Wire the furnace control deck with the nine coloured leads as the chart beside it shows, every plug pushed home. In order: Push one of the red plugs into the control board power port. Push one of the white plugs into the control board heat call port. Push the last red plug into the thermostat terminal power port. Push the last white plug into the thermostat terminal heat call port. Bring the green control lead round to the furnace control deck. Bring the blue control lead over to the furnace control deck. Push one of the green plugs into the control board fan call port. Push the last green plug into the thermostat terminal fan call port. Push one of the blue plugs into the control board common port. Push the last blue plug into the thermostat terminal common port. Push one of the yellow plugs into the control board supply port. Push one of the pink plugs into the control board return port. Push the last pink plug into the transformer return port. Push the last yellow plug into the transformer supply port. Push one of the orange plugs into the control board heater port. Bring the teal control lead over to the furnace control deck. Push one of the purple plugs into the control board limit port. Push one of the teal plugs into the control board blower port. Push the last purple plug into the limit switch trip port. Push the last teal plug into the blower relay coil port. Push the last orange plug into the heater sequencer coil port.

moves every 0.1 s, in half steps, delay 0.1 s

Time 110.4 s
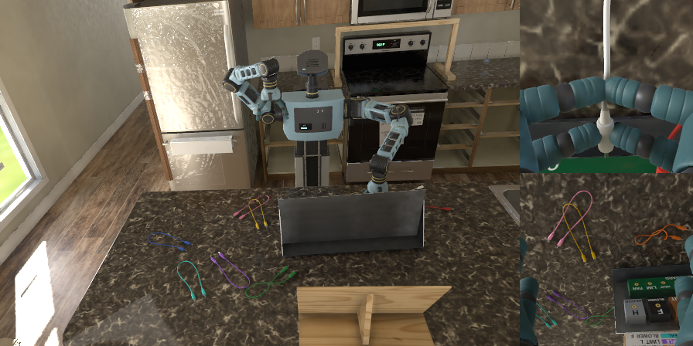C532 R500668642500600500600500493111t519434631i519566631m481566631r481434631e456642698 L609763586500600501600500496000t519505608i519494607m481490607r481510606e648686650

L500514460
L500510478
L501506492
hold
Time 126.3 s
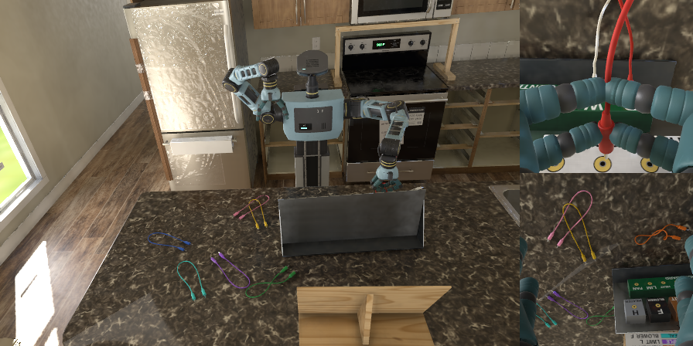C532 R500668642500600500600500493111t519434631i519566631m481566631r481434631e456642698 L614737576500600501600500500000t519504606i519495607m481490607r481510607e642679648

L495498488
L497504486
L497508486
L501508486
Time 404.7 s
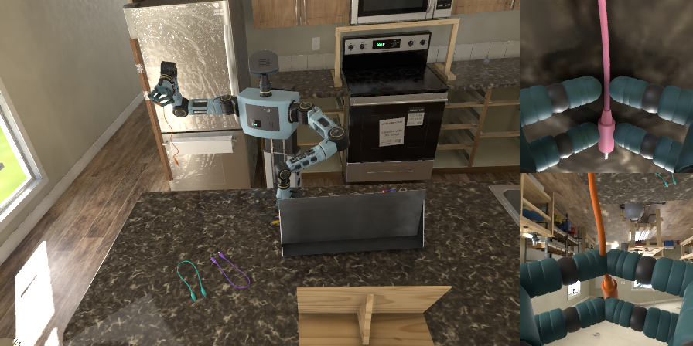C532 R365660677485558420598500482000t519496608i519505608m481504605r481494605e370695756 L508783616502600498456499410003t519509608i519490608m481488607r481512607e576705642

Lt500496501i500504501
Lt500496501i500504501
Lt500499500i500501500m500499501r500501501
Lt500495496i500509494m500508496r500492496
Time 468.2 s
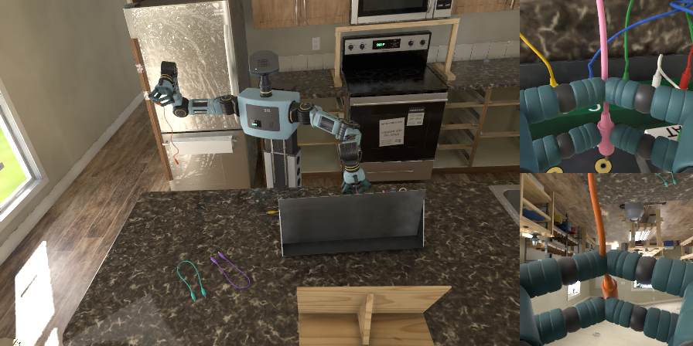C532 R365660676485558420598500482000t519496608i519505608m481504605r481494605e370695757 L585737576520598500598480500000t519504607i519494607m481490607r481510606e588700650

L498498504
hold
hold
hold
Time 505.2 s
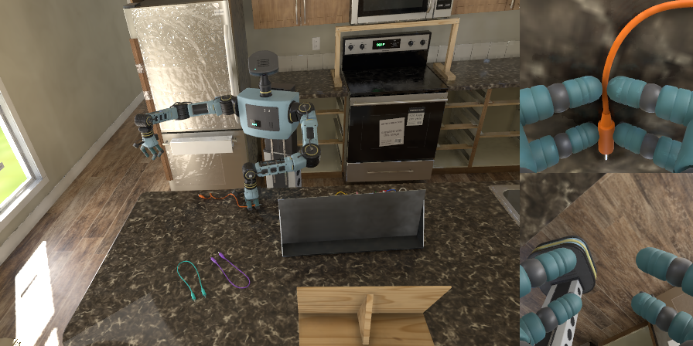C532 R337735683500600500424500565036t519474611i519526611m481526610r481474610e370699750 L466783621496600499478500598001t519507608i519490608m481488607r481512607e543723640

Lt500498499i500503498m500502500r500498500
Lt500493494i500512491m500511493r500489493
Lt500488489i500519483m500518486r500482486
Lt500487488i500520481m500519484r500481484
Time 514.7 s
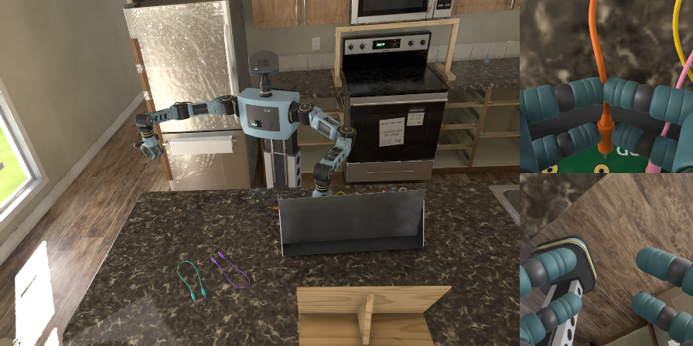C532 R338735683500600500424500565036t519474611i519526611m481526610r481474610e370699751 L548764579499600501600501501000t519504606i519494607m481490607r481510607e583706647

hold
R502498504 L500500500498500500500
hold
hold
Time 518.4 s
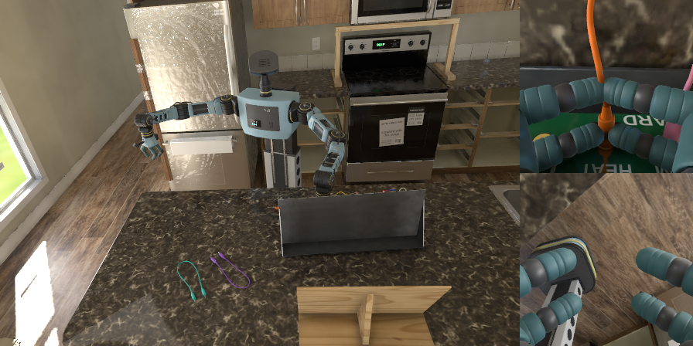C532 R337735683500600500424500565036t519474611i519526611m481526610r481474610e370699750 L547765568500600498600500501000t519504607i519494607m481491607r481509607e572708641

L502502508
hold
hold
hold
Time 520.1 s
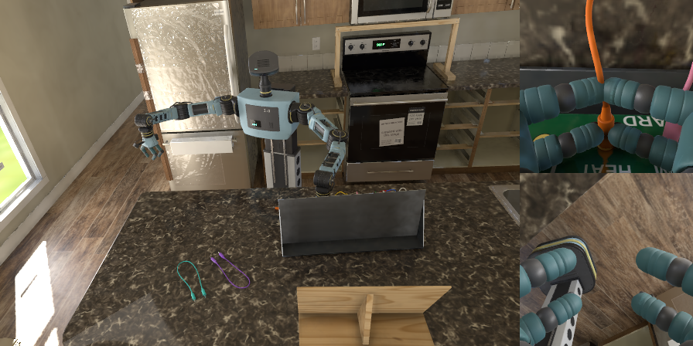C532 R338735683500600500424500565036t519474611i519526611m481526610r481474610e370699751 L547765569500600499600500501000t519504606i519494607m481491607r481509606e574707642

L500502506t500522504i500479503m500482504r500518504
L500502504m500484503r500516504
Lt500507501i500493501m500493502r500507502
Lm500498500
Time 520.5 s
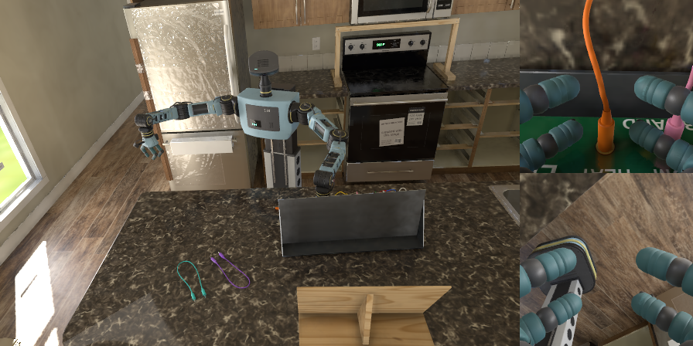C532 R338735683500600500424500565036t519474611i519526611m481526610r481474610e370699751 L547766569500600499600500501035t519526610i519474610m481474610r481526610e574707642

Lr500501500
Lr500499500
L502496504r500499500
L502490506r500499500
L502480514r500501500
L499464528r500501500
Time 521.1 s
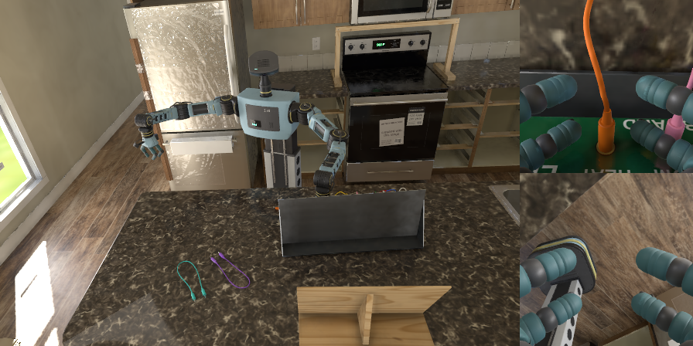C532 R338735683500600500424500565036t519474611i519526611m481526610r481474610e370699751 L547765569500600499600500501036t519526610i519474610m481474610r481525610e575707642

L491452544
L475456557502500500500
L455472563
L433498557504500500500
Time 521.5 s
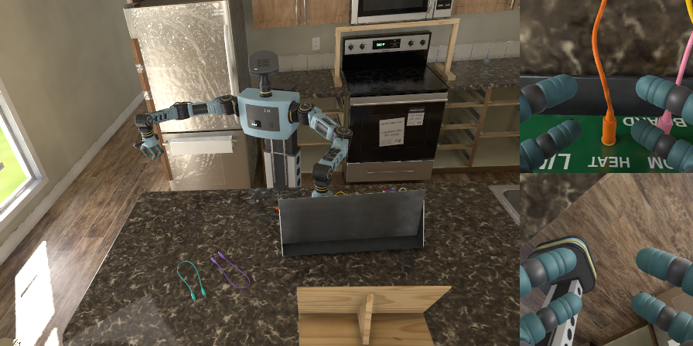C532 R338735683500600500424500565036t519474611i519526611m481526610r481474610e370699751 L545759575500600498600500501036t519526610i519474610m481474610r481526610e580705645

L421522546
L425532532
L442530523504500500500
L466518513
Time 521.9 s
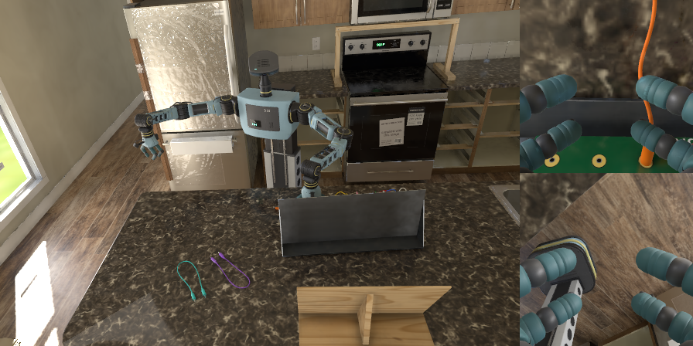C532 R338735683500600500424500565036t519474611i519526611m481526610r481474610e370699751 L534761582500600499600500502036t519526610i519474610m481474610r481526610e580706645

L484508508
hold
L498500502500500502500
L500500502
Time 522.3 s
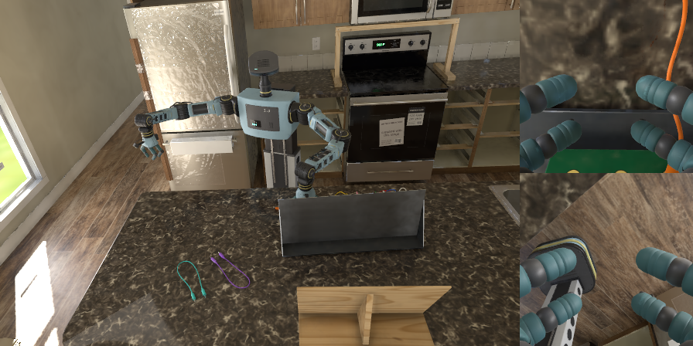C532 R338735683500600500424500565036t519474611i519526611m481526610r481474610e370699751 L530763584500600501600500502036t519526610i519474610m481474610r481526610e578708644

hold
hold
B500495505
B501487512
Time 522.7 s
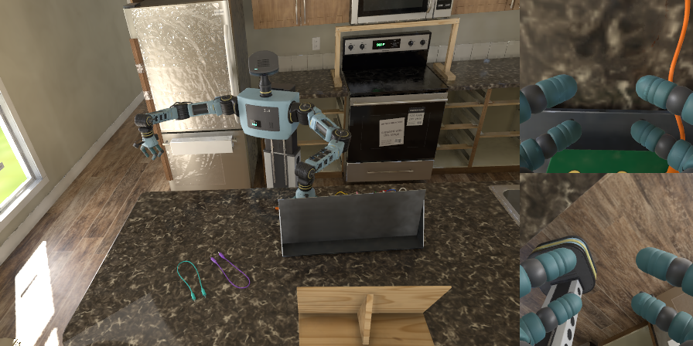C532 R338735683500600500424500565036t519474611i519526611m481526610r481474610e370699751 L530763584500600501600500502036t519526610i519474610m481474610r481526610e578708644

B502478520
B502470527
B503463535
B504456541
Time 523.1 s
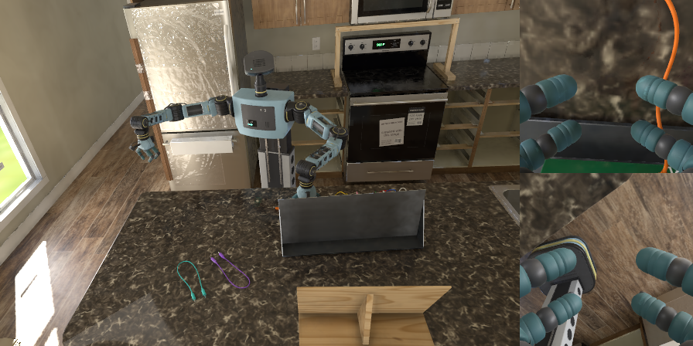C532 R332735676500600500420500560036t519474611i519526611m481526610r481474610e361699747 L531763590500600501600500509036t519526610i519474610m481474610r481526610e575708652

B504450547
B505446552
B506442555
B506438557
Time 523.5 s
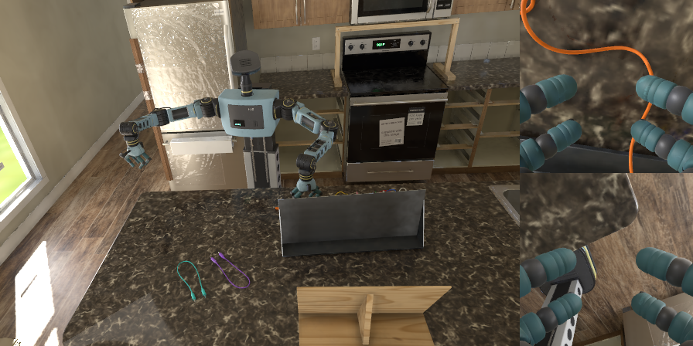C532 R323735659500600500412500547036t519474611i519526611m481526610r481474610e342699734 L532763604499600501597500523036t519526610i519474610m481474610r481526610e567708670

B506437559
B506436560
B506437560
B506439558
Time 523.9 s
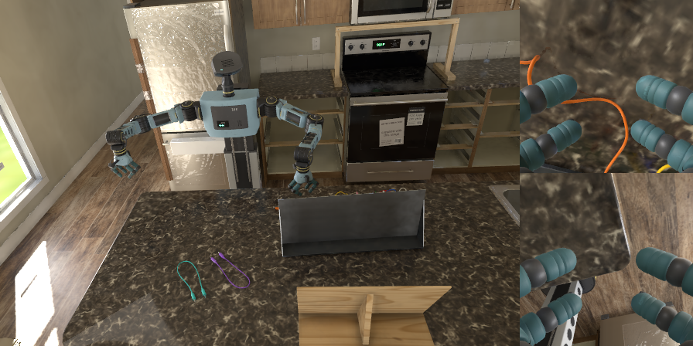C532 R314735638500600500405500531036t519474611i519526611m481526610r481474610e320699715 L530763621499600500591500540036t519526610i519474610m481474610r481526610e553708692

B506442555
B506446551
B505451546
B503457540
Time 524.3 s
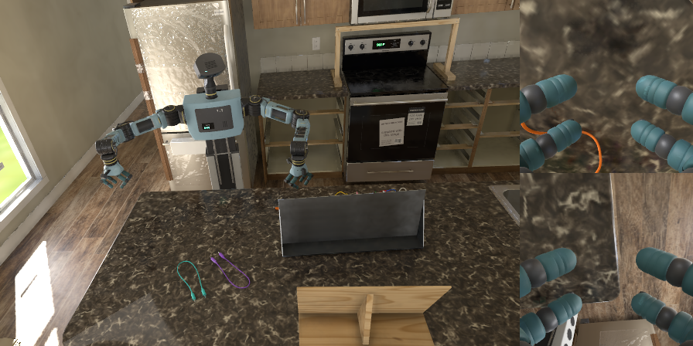C532 R310735617500600500401500515036t519474611i519526611m481526610r481474610e304699693 L526763635500600500584500555036t519526610i519474610m481474610r481526610e537708710

B502464534
R504496505500500500500 B502471527
B502479520
B501488512
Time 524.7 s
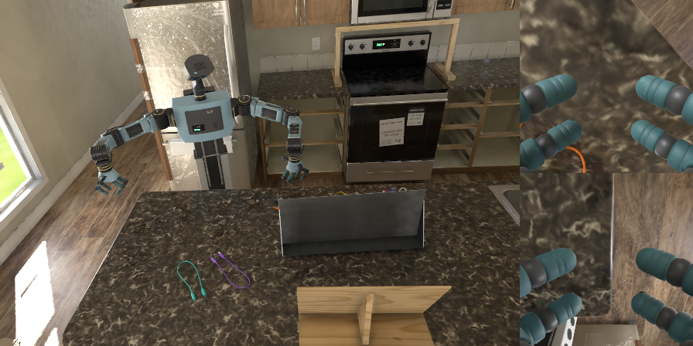C532 R310735604500600500400500505036t519474611i519526611m481526610r481474610e295699678 L522763644500600500578500563036t519526610i519474610m481474610r481526610e525708720

B500495505
B498495504
B496489509
B494480516
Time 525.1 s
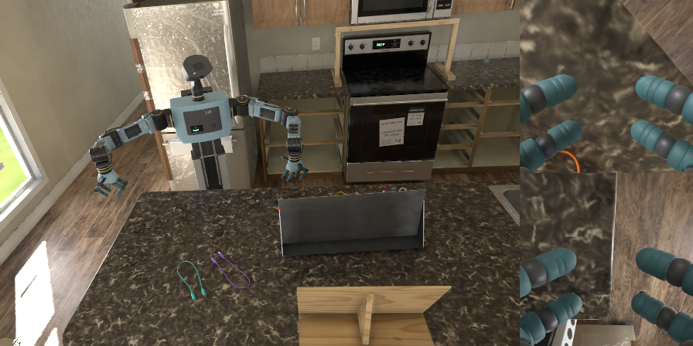C532 R311735602500600500400500503036t519474611i519526611m481526610r481474610e293699675 L523764646499600500576500564036t519526610i519474610m481474610r481526610e522708723

B493472523
B491465529
B489459534
B487454539
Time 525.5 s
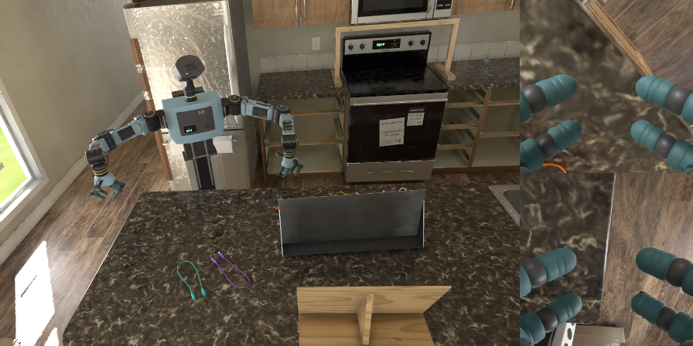C532 R308735596500600500400500495036t519474611i519526611m481526610r481474610e286699668 L516763656499600500571500570036t519526610i519474610m481474610r481526610e512708731

B486449543
B486444547
B485440550
B484437552
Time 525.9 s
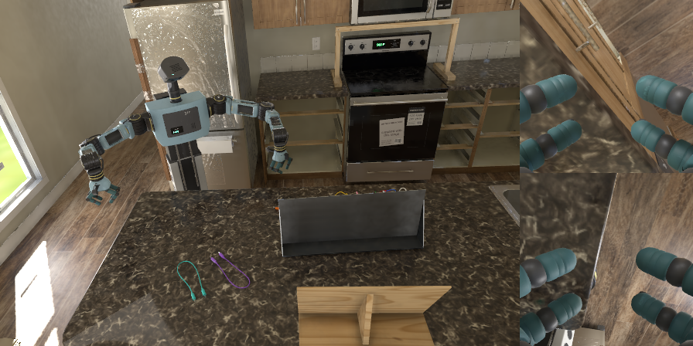C532 R306735586500600500402500482036t519474611i519526611m481526610r481474610e275699655 L504763674499600500561501579036t519526610i519474610m481474610r481526610e490708746

B484435553
B484435554
B484435555
B484436554
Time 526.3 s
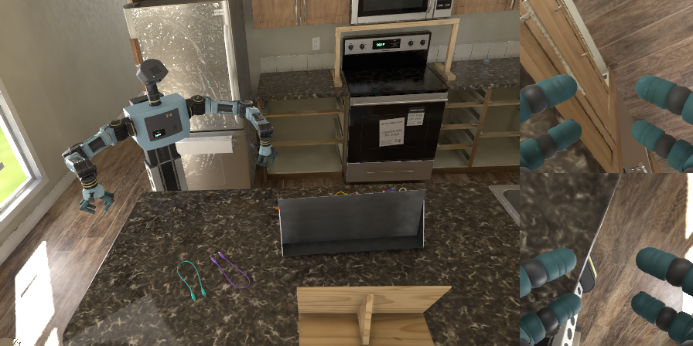C532 R305735572500600500406500466036t519474611i519526611m481526610r481474610e264699636 L486763691499600500548500588036t519526610i519474610m481474610r481526610e461708761

B484437552
B485440550
B486444547
B487448543
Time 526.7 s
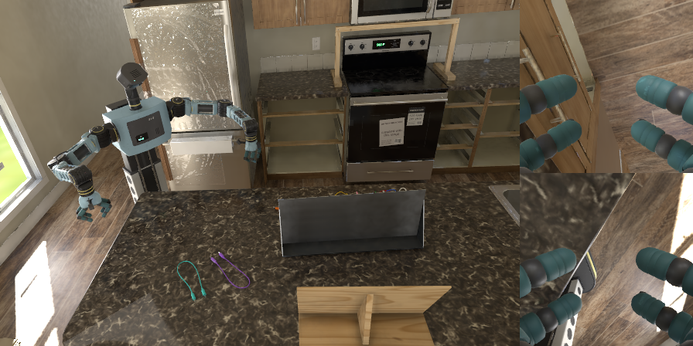C532 R306735560500600500413500452036t519474611i519526611m481526610r481474610e256699615 L466763705499600500533500594036t519526610i519474610m481474610r481526610e430708770

B488453539
B489460534
B490467528
B492473522
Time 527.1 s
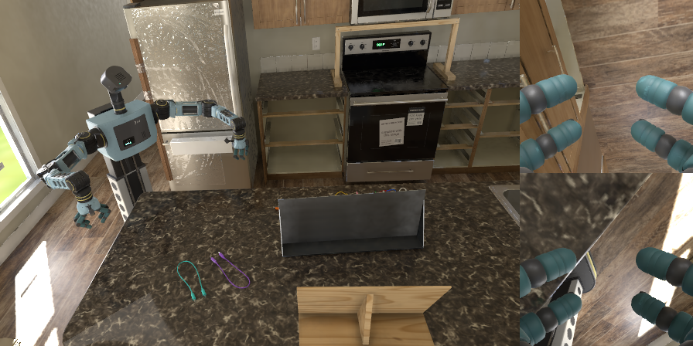C532 R308736550500600500419500442036t519474611i519526611m481526610r481474610e252699599 L451763713499600500522500598036t519526610i519474610m481474610r481526610e406708774

B494480517
B497487511
hold
B501497502
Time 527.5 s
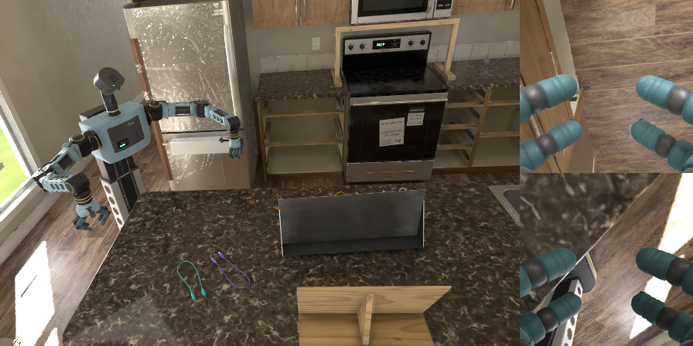C532 R309735547500600500421500438036t519474611i519526611m481526610r481474610e250699592 L444763716499600500518500598036t519526610i519474610m481474610r481526610e395708775

B503494503
B505488506
B508482508
B510477510
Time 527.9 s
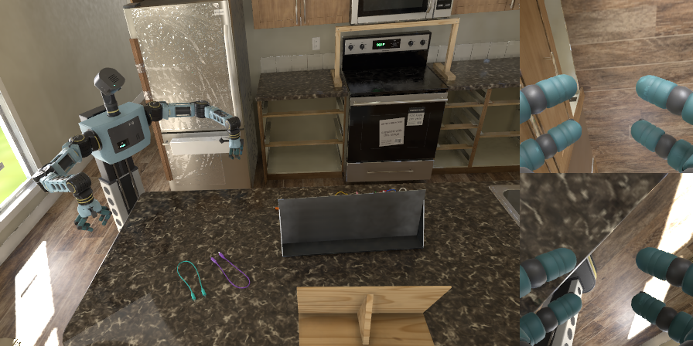C532 R312735545500600500422500437036t519474611i519526611m481526610r481474610e251699589 L444763716499600499516501599036t519526610i519474610m481474610r481526610e394708773

B512472512
B514467515
B517463517
B519460519
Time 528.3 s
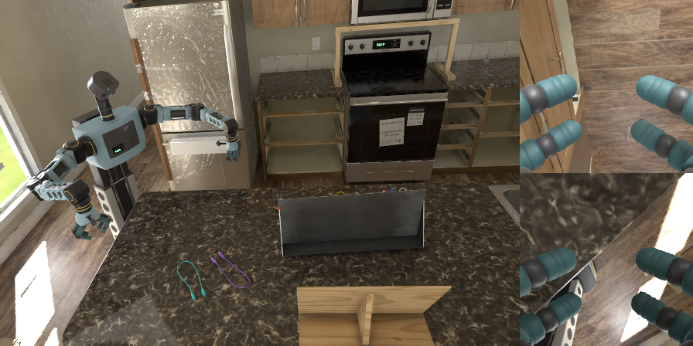C532 R315735531500600500425500434036t519474611i519526611m481526610r481474610e253699575 L441763708499600500513500599036t519526610i519474610m481474610r481526610e389708765

B521456521
B522451523
B524448524
B525445525
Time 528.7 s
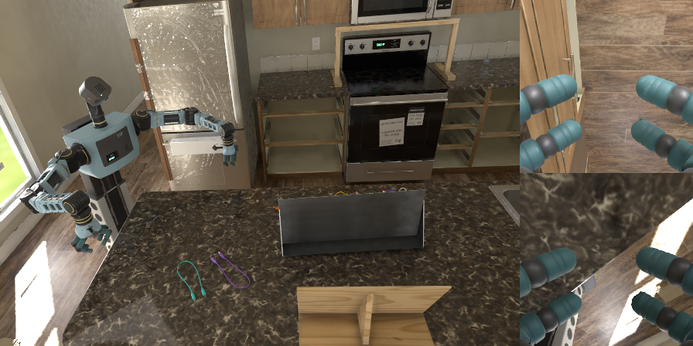C532 R323735512500600500429500429036t519474611i519526611m481526610r481474610e258699553 L437763697499600500506500600036t519526610i519474610m481474610r481526610e381708751

B526442527
B528440528
B529438529
B530436530
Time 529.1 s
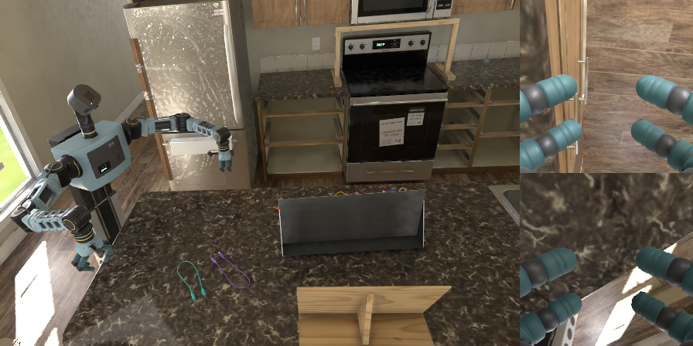C532 R334735489500600500435500424036t519474611i519526611m481526610r481474610e266699524 L432763682499600500498500600036t519526610i519474610m481474610r481526610e373708732

B531435531
B531434531
B531433531
B531433531
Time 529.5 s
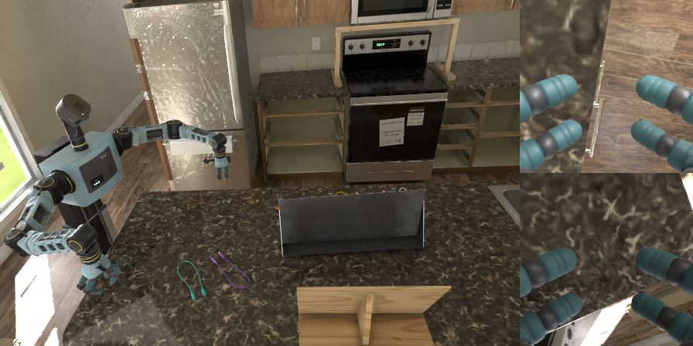C532 R350735463500600500443500418036t519474611i519526611m481526610r481474610e278699493 L429763665499600500488500599036t519526610i519474610m481474610r481526610e365708709

B531434531
B530435530
B530436530
B529437529
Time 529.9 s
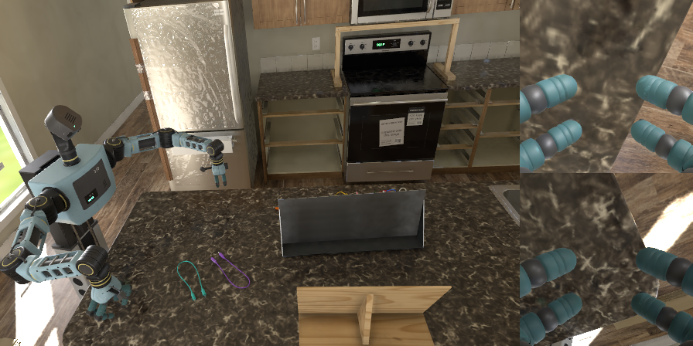C532 R367735439500600500451500413036t519474611i519526611m481526610r481474610e293699462 L427763647499600500479500598036t519526610i519474610m481474610r481526610e359708686

B528439529
B527441528
B526444526
B525447524
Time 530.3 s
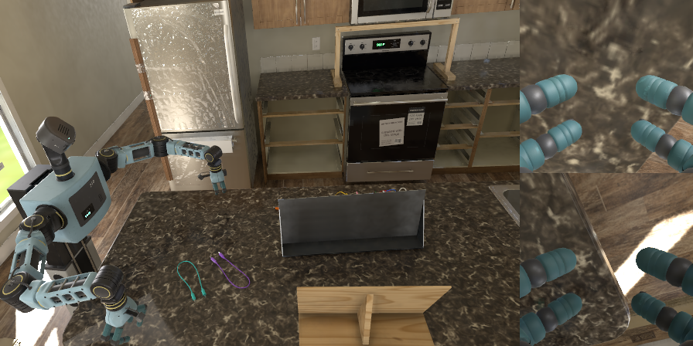C532 R385735419500600500458500409036t519474611i519526611m481526610r481474610e310699435 L427763631499600500470500596036t519526610i519474610m481474610r481526610e356708664

B523450523
B521453522
B519458520
B518462518
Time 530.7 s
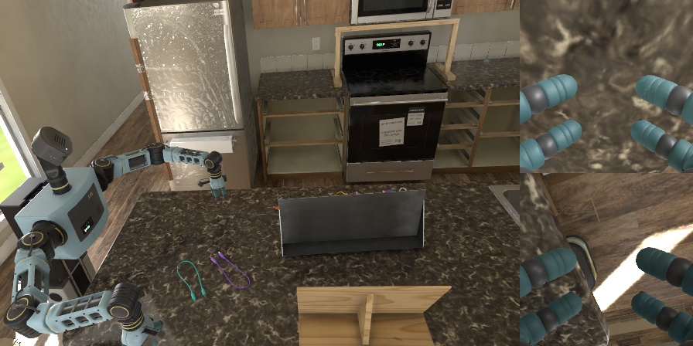C532 R401735404500600500465500406036t519474611i519526611m481526610r481474610e325699413 L428763618499600500464500593036t519526610i519474610m481474610r481526610e355708645

B516466516
B513471513
B510476511
B509480509
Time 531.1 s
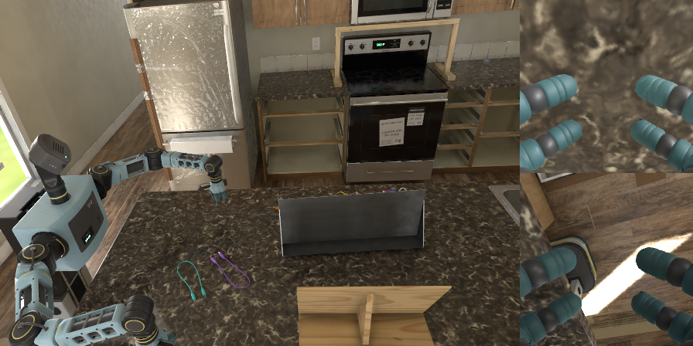C532 R412736394500600500469500405036t519474611i519526611m481526610r481474610e336699400 L429763610499600500460500592036t519526610i519474610m481474610r481526610e355708633

B507485507
B504491504
B501496502
hold
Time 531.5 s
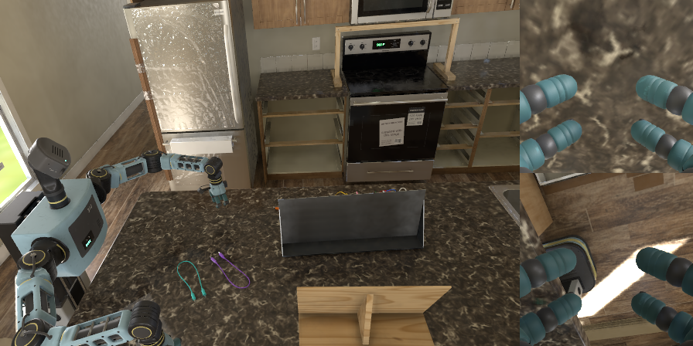C532 R417736391500600500471500404036t519474611i519526611m481526610r481474610e342699394 L430763607499600500458500591036t519526610i519474610m481474610r481526610e355708627

hold
hold
hold
hold
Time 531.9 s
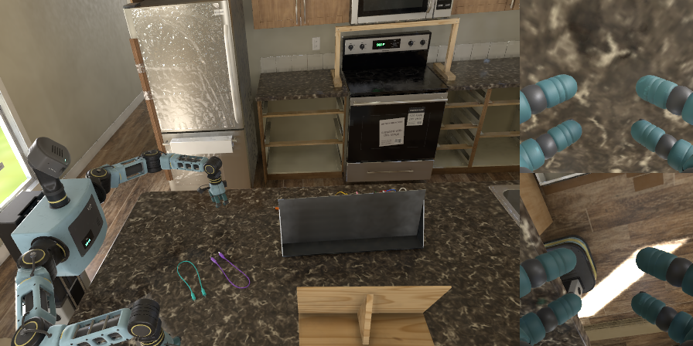C532 R416735391500600500471500404036t519474611i519526611m481526610r481474610e342699393 L429763607500600499458500591036t519526610i519474610m481474610r481526610e355708627

hold
hold
hold
E495501
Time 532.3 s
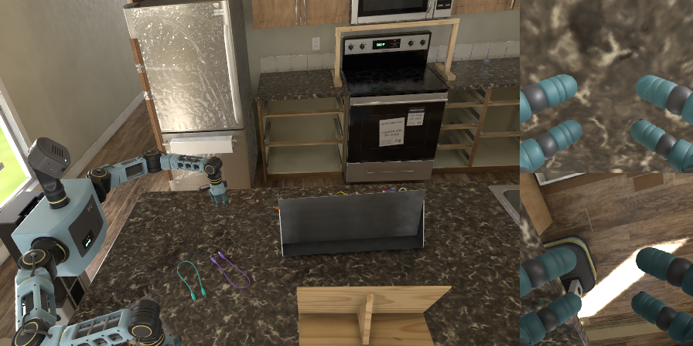C532 R416735391500600500471500404036t519474611i519526611m481526610r481474610e342699393 L430763607499600499458500591036t519526610i519474610m481474610r481526610e355708627

E473505
E443510
E416515
E405517
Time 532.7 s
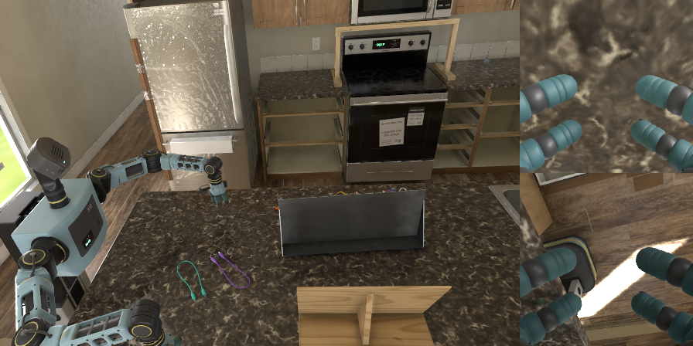C532 R416735391500600500471500404036t519474611i519526611m481526610r481474610e342699393 L430763607499600499458500591036t519526610i519474610m481474610r481526610e355708627

E416515
E445509
hold
hold
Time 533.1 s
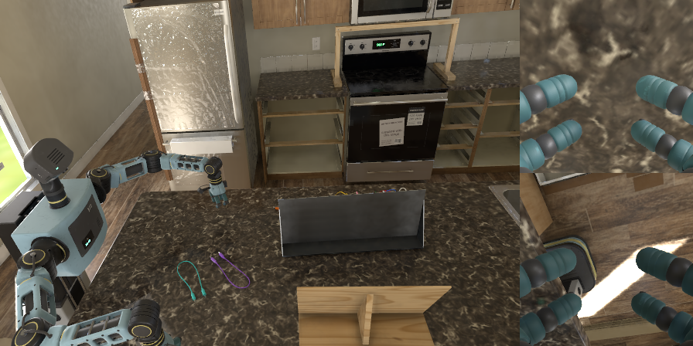C532 R416735391500600500471500404036t519474611i519526611m481526610r481474610e342699393 L430763607499600499458500591036t519526610i519474610m481474610r481526610e355708627

hold
hold
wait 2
R497504516500490500500
R498508536500478500500
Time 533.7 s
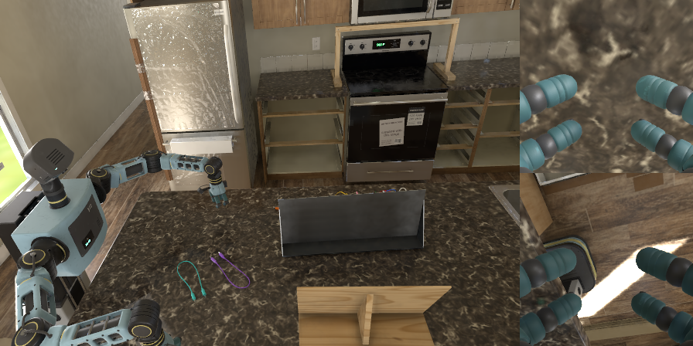C532 R416735391500600500471500404036t519474611i519526611m481526610r481474610e342699393 L430763607499600499458500591036t519526610i519474610m481474610r481526610e355708627

R498516566500460500500
R500524596500442498500
R497532622500426498500
R496536640500414498500
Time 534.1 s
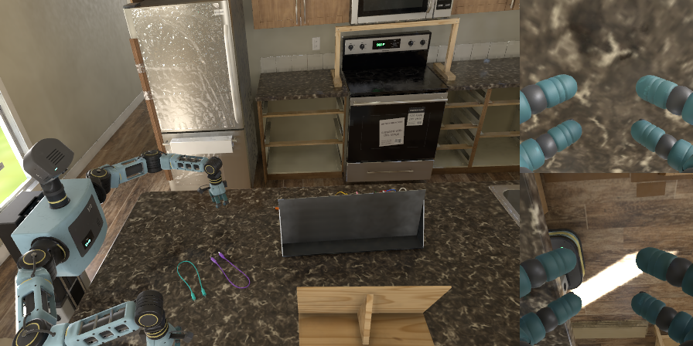C532 R417738402501600500494500400036t519474611i519526611m481526610r481474610e342700394 L430763607499600500458500591036t519526610i519474610m481474610r481526610e355708627

R493540649502408500500
R491540653502404500500
R489540655502404500500
R487540655504402500500
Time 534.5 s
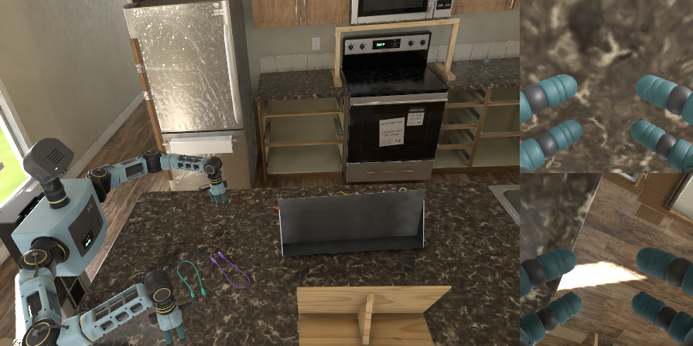C532 R416745425501600499543499410036t519474611i519526611m481526610r481474610e345703396 L430763607499600499458500591036t519526610i519474610m481474610r481526610e355708627

R485542653504402500500
R485542651504404500500
R485540649504404498500
R482540645504404498500
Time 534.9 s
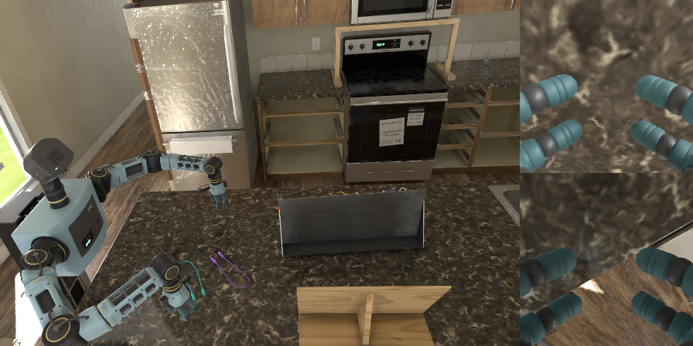C532 R414751450501600501583500444036t519474611i519526611m481526610r481474610e353707402 L430763607499600500458500591036t519526610i519474610m481474610r481526610e355708627

R480540643504404500500
R480542641502404500500
R480544637502406500500
R481546627502412500500
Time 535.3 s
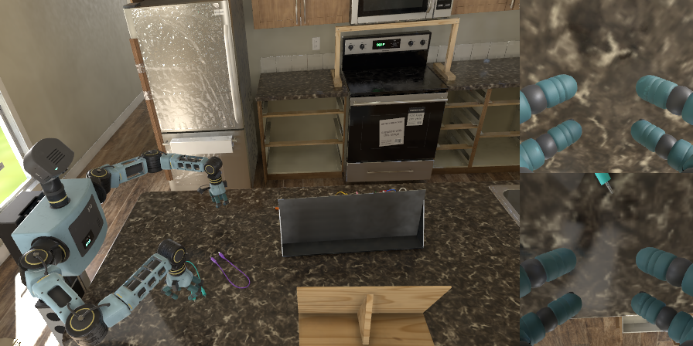C532 R412758473500600502600500494036t519474611i519526611m481526610r481474610e362711412 L430763607499600499458500591036t519526610i519474610m481474610r481526610e355708627

R484554607502424500500
R487560583504440500500
R491560555504460500500
R494552528502478498500
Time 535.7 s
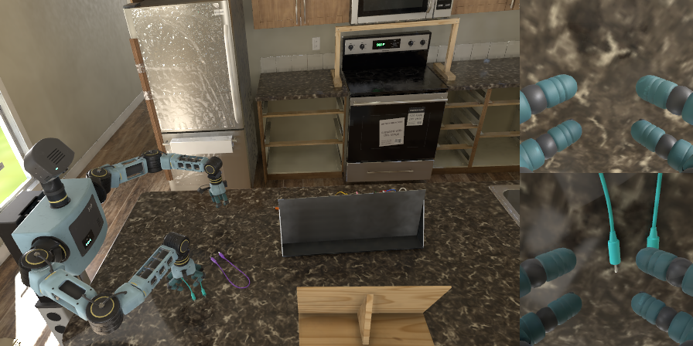C532 R410767490498600503594501535036t519474611i519526611m481526610r481474610e369715423 L430763608499600499458500591036t519526610i519474610m481474610r481526610e355708627

R497534510
R498518502
hold
hold
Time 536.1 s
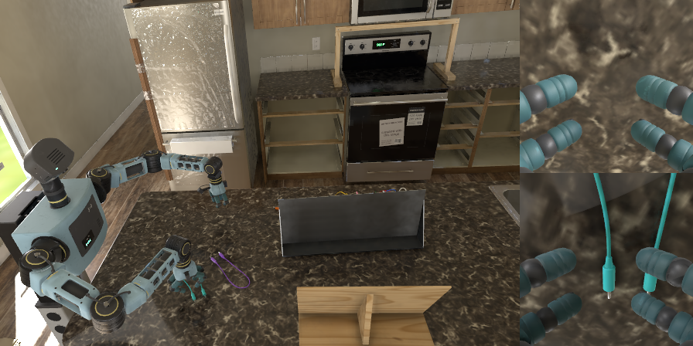C532 R409773493499600503591500541036t519474611i519526611m481526610r481474610e369718426 L430763607499600499458500591036t519526610i519474610m481474610r481526610e355708627

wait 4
R496498496
hold
hold
hold
